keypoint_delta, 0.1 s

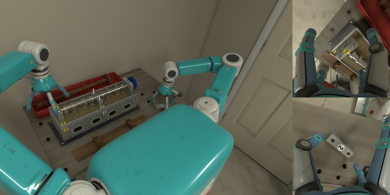R 180 681 790, 0 100 0, -99 0 -12, 95, tips 0 -55 123, 96 0 108, 0 54 123, -95 0 110. L -330 531 556, 0 100 1, -65 -1 76, 126, tips 0 73 123, 73 0 123, 0 -73 123, -73 0 123. Base. Camera 732, 8 64 76, 99 -12 0

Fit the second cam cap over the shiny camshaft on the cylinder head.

R500505500496501499505501500t500502500i500500499m500497500r498500498 L499492501504501496498501503t500491500i492500500m500509500r509500500 B500500500
